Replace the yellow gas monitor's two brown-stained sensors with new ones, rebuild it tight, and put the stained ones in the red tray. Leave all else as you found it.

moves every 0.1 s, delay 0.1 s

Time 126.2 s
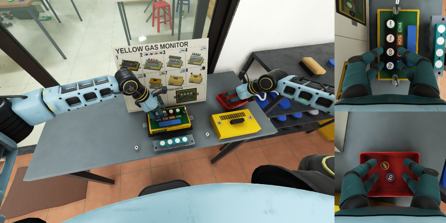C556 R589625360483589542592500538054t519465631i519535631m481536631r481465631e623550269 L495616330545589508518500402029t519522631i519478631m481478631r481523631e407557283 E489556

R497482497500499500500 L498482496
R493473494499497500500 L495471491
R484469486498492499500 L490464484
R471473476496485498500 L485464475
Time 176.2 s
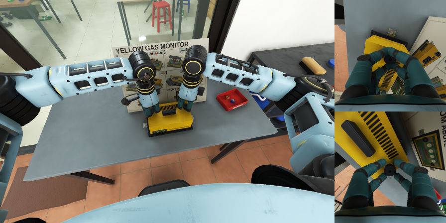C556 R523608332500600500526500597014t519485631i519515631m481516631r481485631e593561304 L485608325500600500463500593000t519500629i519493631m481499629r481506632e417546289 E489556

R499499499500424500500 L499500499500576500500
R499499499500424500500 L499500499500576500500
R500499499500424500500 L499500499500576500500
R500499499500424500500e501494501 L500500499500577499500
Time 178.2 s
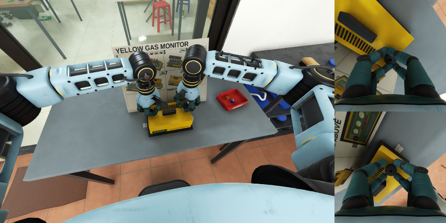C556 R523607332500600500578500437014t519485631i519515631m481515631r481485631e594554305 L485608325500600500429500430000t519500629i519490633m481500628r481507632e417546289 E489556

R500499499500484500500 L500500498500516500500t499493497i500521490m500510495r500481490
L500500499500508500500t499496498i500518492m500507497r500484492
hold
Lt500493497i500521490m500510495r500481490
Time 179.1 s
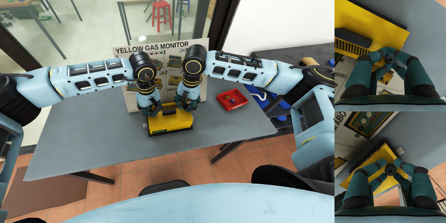C556 R523607332500600500589500453013t519485631i519514631m481515631r481485632e594554305 L485608325500600500416500445000t519500629i519490633m481499629r481507632e418546289 E489556

R500500499501506500500t500506500i500495500m500495500r500506500 L500500498500494500500t499514502i500496498m500486502r500507499e500498500
R500499499500510500500t500505500i500495500m500497500r500506500 L500499498500490500500t499514502i500495499m500486503r500508500
R500499498500519500500t500505499i500495500m500500499r500501499 L500499498500481500500t500511502m500486503r500510501
R500499499500529500500t500501500i500499500m500497499r500503499 L500499499500471500500t500504501m500490502r500505501
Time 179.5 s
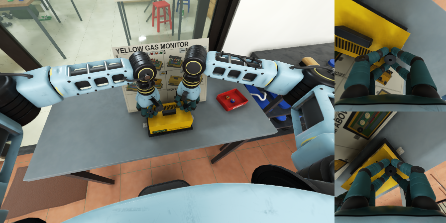C556 R523607332500600500586500449000t519493631i519509631m481511632r481491632e594554305 L485608325500600500419499441007t518511631i519488631m481491630r481511631e418546289 E489556

R499500499500546500500t500504498i500494497m500491496r500509496e498501501 L499500500501454500500t500501500m500496501r500502500
R499500499500560500500t500508496i500488494m500485494r500515493 L499500499501440500500m500499500
R499499499500570500500t500511495i500484492m500482492r500517492 L499500499501429500500m500502500
R500499499500575500500r500515492 L500499499500425500500
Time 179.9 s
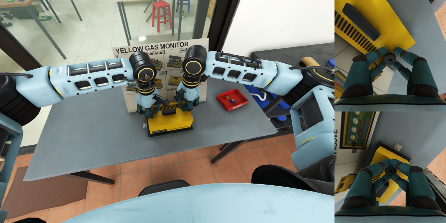C556 R523608332500600500555500416000t519494631i519506631m481508630r481495631e594555305 L485608325500600500454500411014t518515631i519485631m481483632r481515631e417546289 E489556

R500499499500576500500t500508496e500501500 L500499499500424500500
R499499499500576500500r500513493 L499499499500424500500
R499499499500576500500t500509496 L499499499501424500500e501497501
R499499499500576500500 L499499499501424500500
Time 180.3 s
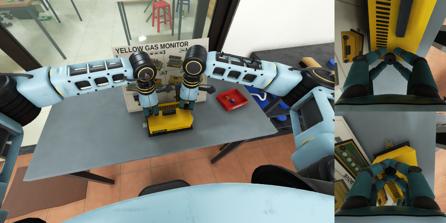C556 R523608332500600500472500404000t519496630i519503629m481506630r481498629e594555304 L485608325500600499538500408014t518515631i519485631m481485631r481515631e418546289 E489556

R499499499500576500500 L499499499501424500500
R499499499500576500500r500513493 L499500498500423500500
R499499499500576500500m500485492 L499500498500423500500
R499499499500577500500e497502501 L499500499500423500500
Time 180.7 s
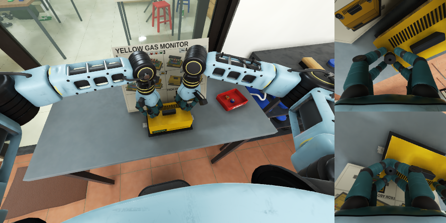C556 R523608332500600500408500461000t519496630i519503630m481506630r481498630e594557304 L484608325500600500596500471014t518515631i519485631m481485631r481515631e417546289 E489556

R499499500500577500500t499510495i500487493 L499499499500424500500
R499499500500576500500 L499499499500424500500
R499499500500576500500 L500499499500424500500
R499499500500576500500 L500500499500424501500
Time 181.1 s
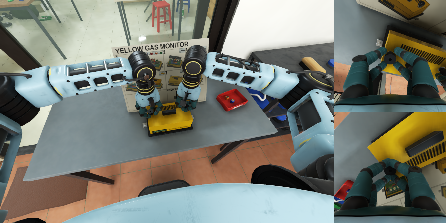C556 R523608332500600500411500546000t519496631i519503630m481505630r481498630e594558304 L484608325500600500583500556014t518515631i519485631m481485631r481515631e417546289 E489556

R499499500500576500500e499503500 L500500499500423501500
R499499499501576500500 L499500499500423501500
R499499499501576500500 L499499499501423500500
R499500499501577500500 L499499499501424500500
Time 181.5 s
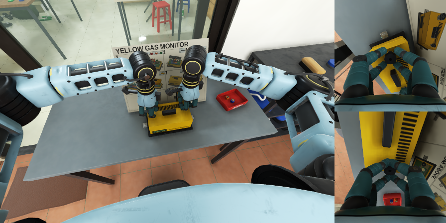C556 R523608333500600500479500598000t519495631i519503629m481504630r481497630e593560304 L485608325500600500509500600014t518515631i519485631m481485631r481515631e417546289 E489556

R499499499500577500500 L499499499500424500500e501497501
R499499500500576500500e499504500 L499499499500424500500
R499499500500576500500 L499499500500424500500
R499499500501574500500 L500500499500426500500
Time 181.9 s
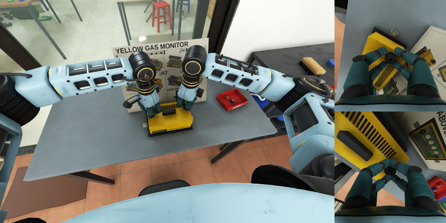C556 R523608332500600500563500578000t519495631i519503629m481505630r481498630e593562304 L484608325500600500429500570014t518515631i519485631m481485631r481515631e417545289 E489556

R499499500501564500500 L500500499500436500500
R499500500501551500500 L500500499500449500500
R500500500500535500500 L499500499500465500500
R500499500500523500500 L499500499500477500500
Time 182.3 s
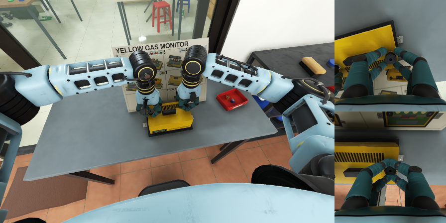C556 R523608332500600500599500513000t519496631i519503630m481505630r481498630e593563304 L485607325500600500400500501014t518515631i519485631m481485631r481515631e418545290 E489556

hold
hold
hold
hold
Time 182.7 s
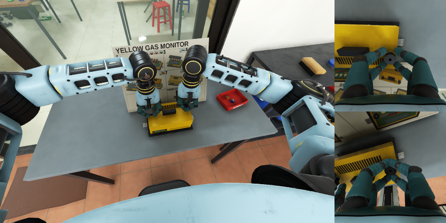C556 R523608332500600500600500492000t519496631i519503630m481505630r481499630e593564304 L485607325499600500402499481014t518515631i519485631m481485631r481515631e418545290 E489556

Rt500510495i500488494 Lt500495500i500505500m500506500r500495500
R500499500500497500500t500505497i500493496m500491495r500507496 L500499499500502500500
R500499500500494500500t500496499i500503499m500502499r500495499 L500499499500506500500i500505500m500506500r500495500
R500500500500489500500t499490500i500511501m500509500r500487501e500496501 L500499499500510500500t500495500i500505500m500506500r500495500
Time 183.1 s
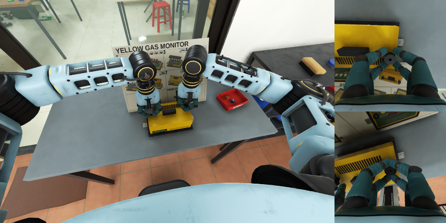C556 R523607332500600500600500493000t519496630i519504630m481505630r481498630e593564304 L485607325499600500402499481008t518512631i519488631m481488632r481513631e418545290 E489556

R500499500501481500500t499488502i500513502m500511502r500486502 L500500499500519500500t500495500i500505500m500506500r500495500
R500499500501471500500t500490501i500513502m500511502r500486502 L499500499500529500500t500495500i500505500r500494500
R499499499500454500500t500496500i500506501m500506501r500490501 L499500499500546500500t500499499i500502499m500503498r500498499
R499499498500439500500t500499500i500501500m500502500r500497500 L499499499500561499500t500495498i500508497m500509496r500491497
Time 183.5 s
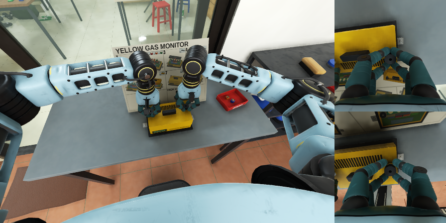C556 R523608333500600500599500511013t518485631i519514631m481514631r481486631e593563303 L485608325499600500400499500000t518507631i519493631m481493632r481508632e418545289 E489556

R499499498500429500500t500501500i500499500r500501500 L500499499500571499500t500491496i500515493m500515493r500485493
R500500498500425500500m500499500e500492502 L500499499500575500500t500489495i500518491m500518491r500482491
R500500499500424500500r500502500 L500499499500576500500
R500499499500424500500 L500499499500576500500
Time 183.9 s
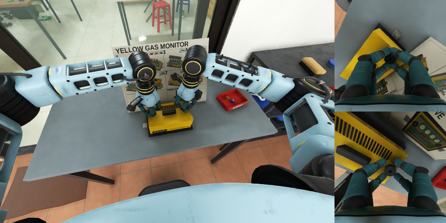C556 R523608332500600500565500576015t519485631i519516631m481516631r481484631e593562304 L485608325500600500427500568000t519505630i519494631m481496631r481507631e417546289 E489556

R500499499500424500500 L500499499500576500500
R500499499500424500500 L499499499500576500500
R500500499500424500500 L500499499501577500500
R500500499500424500500e501494501 L500499499500577499500
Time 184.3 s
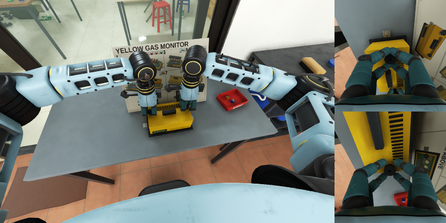C556 R523608332500600500483500599014t519485631i519515631m481515631r481485631e593560304 L485608325500600500506500600000t519505630i519494631m481496631r481507631e418546289 E489556

R500499499500424500500 L500499499500577499500
R499499499500424500500 L500499499500576500500
R500499499500424500500 L500499499500576500500
R500499499500424500500 L500499499500576500500
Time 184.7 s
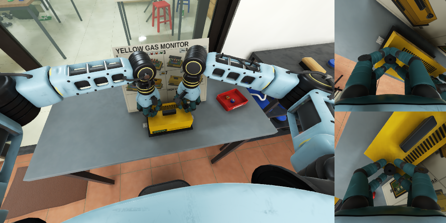C556 R523608332500600500413500549014t519485631i519515631m481515631r481485631e594558304 L485608325500600500581500559000t519505630i519494631m481496631r481507631e418546289 E489556

R500499499500424500500 L500499499500577499500
R500499499500424500500e498495502 L500499499500577499500
R500500499500424500500 L500499499500577499500
R500500499501424500500 L500499499500576500500
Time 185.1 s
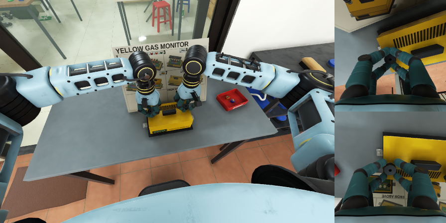C556 R523608332500600500407500464014t519485631i519515631m481515631r481485631e594557304 L485608325500600500597500474000t519505630i519494631m481496631r481507631e417546289 E489556

R500500498501424500500 L500499499500576500500
R500499498501424500500e500494501 L500499499500576500500
R500499499500424500500 L500499499500577500500
R500499499500424500500 L500499498500577500500
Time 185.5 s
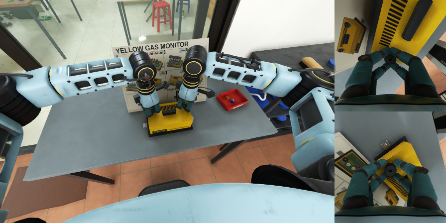C556 R523608332500600500468500405014t519485631i519515631m481515631r481485631e594556304 L485608325500600500542500409000t519505630i519494631m481496631r481507631e418546289 E489556

R500500499500424500500 L500499498500577500500
R499499499501426500500 L500499499500574500500
R499499499501436500500 L500499499500564500500
R499499498501449500500 L500499499500551500500
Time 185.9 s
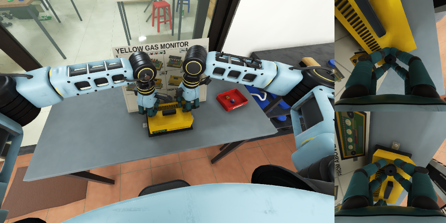C556 R523608332500600500552500415014t519485631i519515631m481515631r481485631e594555304 L485608325500600500456500410000t519505630i519494631m481496631r481507631e417546289 E489556

R500499498500465500500 L500499498500535500500
R500499499500478500500 L500499499499522500500
R500499499500489500500 L499498499500512500500
Lt500492497i500514493m500514493r500485493
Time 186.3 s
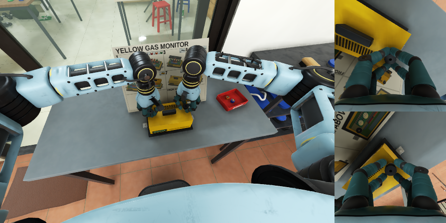C556 R523608332500600500586500450014t519485631i519515631m481515631r481485631e594555305 L485608325500600500419500442000t519505630i519494631m481496631r481507631e417546289 E489556

Lt500494497i500512494m500512494r500488494
L500499498500500500500
hold
Lr500487494
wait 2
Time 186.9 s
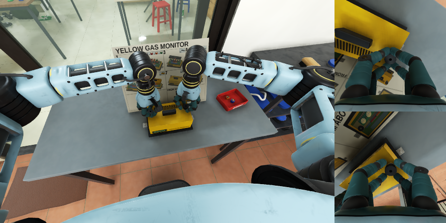C556 R523608332500600500588500453014t519485631i519515631m481515631r481485631e594555304 L485608325500600500416500445000t519505630i519494631m481496631r481507631e417546289 E489556

L500498498
hold
Lt500492496i500514493m500513493r500486493
R500499499 Lt500491496i500515492m500515492r500484492
Li500517491m500516491r500483491
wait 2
Rt500504500i500495500m500495500r500505500 L500498498500499500500t500492496i500514492m500514492r500485492
R500499498500502500500e499497501 L500498498500498500500t500499498i500505496m500504496r500494496
R500499498500506500500t500505500m500495500 L500498498500494500500t500507500i500495499m500493499r500504499e501496501
R500499499500510500500t500505500i500495500m500495500r500505500 L500498498500490500500t500510501i500491500m500489500r500508500
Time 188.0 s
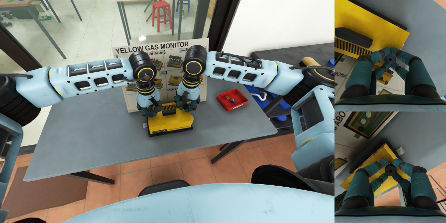C556 R523608332500600500588500452008t519488631i519512631m481512631r481488631e594554304 L485608325500600500417500444000t519506630i519493630m481495631r481507631e417546289 E489556

R500500499500519500500t500505500i500495500m500500499r500505500 L500498498500481500500i500492501
R500500499500529500500t500505500i500495500m500501500 L500500498500471500500m500492501
R499500499500546500500t500504500i500495500r500505500 L500500499500454500500m500494501
R499500499500560500500t500502499i500496498m500493498r500504498 L499500499500440500500m500498500
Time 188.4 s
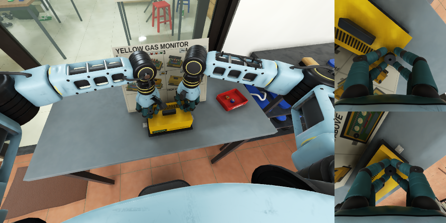C556 R523608333500600500574500433000t519493631i519508631m481511631r481493631e594554305 L485607325500600500433500426013t519515631i519486631m481485631r481514631e417545289 E489556

R499499499500570500500t500507497i500489495m500486496r500510496e497503501 L499500499501429500500m500501500
R500499499500574499500t500511494i500484491m500481492r500514492 L499500499501425500500
R500499499500576499500 L500500499501424500500
R500499499500576500500i500484492m500484492e497502501 L499499499500424500500
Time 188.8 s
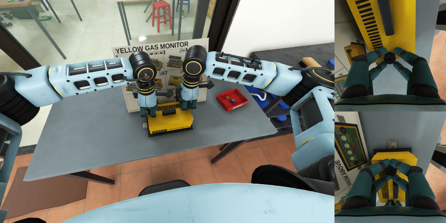C556 R523608332500600500504500400000t519494631i519506631m481507631r481496630e594555304 L485608325500600500506500400014t519515631i519485631m481485631r481515631e417546289 E489556

R499499499500576500500m500484492 L499499499500424500500
R499499499500576500500 L500499499500424500500
R499499499500576500500 L500499499501424500500
R499499499500576500500e500501500 L499500499501424500500
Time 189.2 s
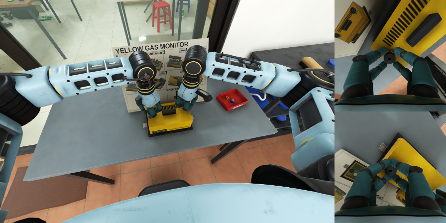C556 R523608332500600500426500433000t519495630i519506631m481507631r481496630e594556304 L485607325500600499581500441014t519515631i519485631m481485631r481515631e417546289 E489556

R499499499500576500500 L499500499501423500500
R499499499500576500500 L499500499500423500500
R499499499500576500500 L499499499500423500500e500497501
R499499500500576500500 L499499499500424500500
